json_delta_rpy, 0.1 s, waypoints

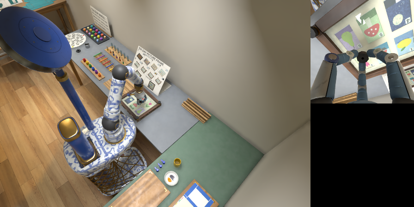R 388 183 911, 0 0 -100, 81 59 0, 23, tips 0 -19 146, 18 10 146, -17 10 146. Base. Camera -55 -665 2186, 34 48 -81, 82 -57 0

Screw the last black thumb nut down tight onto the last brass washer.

{"arm": {"position": {"x": -46.4, "y": 65.0, "z": 0.1}, "rotation": {"roll": 0.1, "pitch": 0.2, "yaw": 3.6}, "grip": 0.06, "thumb": {"thumb_x": 0.0, "thumb_y": 5.3, "thumb_z": -2.4}, "index": {"index_x": -7.4, "index_y": -4.0, "index_z": -3.6}, "middle": {"middle_x": 8.0, "middle_y": -4.1, "middle_z": -3.6}}, "base": {"forward": -0.5, "left": -0.1, "turn_left": 0.0}}
